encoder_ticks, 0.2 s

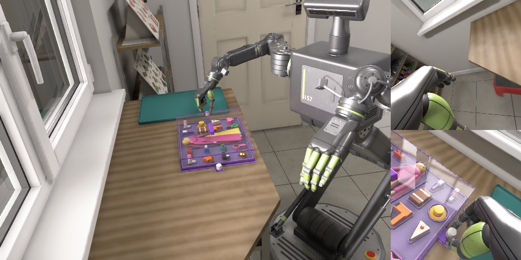R joints 95 133 -102 126 90 -46 11, 246 -483 46, 7 25 -97, 96 -27 0, 6, tips 15 32 124, 15 61 125, 7 45 62, -10 42 56, -22 42 51. L joints 101 67 -71 116 79 -90 47, 452 288 242, 0 0 -100, -100 0 0, 96, tips 15 12 123, 21 -106 124, 4 -106 125, -13 -107 122, -28 -104 102. Torso joints 302. Base. Camera 1033 702 762, -45 -75 -49, -82 56 -11
3134,3559,883,3481,3073,1520,2177,6,15,32,124,15,61,125,7,45,62,-10,42,56,-22,42,51,3200,2815,1238,3371,2948,1028,2585,96,15,12,123,21,-106,124,4,-106,125,-13,-107,122,-28,-104,102,302,0,0,2048

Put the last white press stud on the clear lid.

3134,3557,868,3477,3072,1532,2170,0,16,41,122,17,51,122,7,45,62,-10,43,56,-22,42,51,3200,2815,1238,3371,2948,1028,2585,96,15,12,123,21,-106,124,4,-106,125,-13,-107,122,-28,-104,102,302,0,0,2048
